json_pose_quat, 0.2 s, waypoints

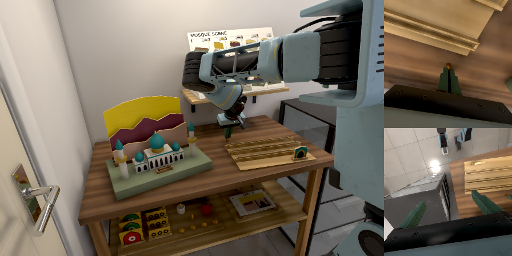R 341 -132 279, 0 0 -100, 0 100 0, 110. L 541 231 34, 35 -1 -94, 4 100 0, 3. Base. Camera -337 633 513, 88 -23 -41, -28 -96 -5
{"right": {"position": [0.341, -0.132, 0.279], "rotation": [0.000, 0.000, 1.000, 0.000], "gripper": 0.110}, "left": {"position": [0.541, 0.231, 0.034], "rotation": [0.177, 0.021, 0.984, -0.004], "gripper": 0.003}, "base": [0.000, 0.000, 0.000]}

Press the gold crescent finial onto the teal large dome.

{"left": {"position": [0.542, 0.231, 0.034], "gripper": 0.000}}
